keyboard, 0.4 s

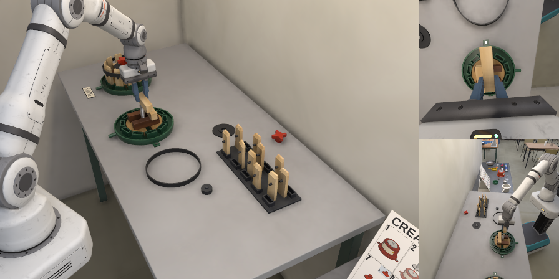R -251 742 1247, 0 100 -1, -88 0 -47, 22. Base. Camera 896, -1 60 80, 100 2 0

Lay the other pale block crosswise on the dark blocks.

> a38 f41 w34 x10
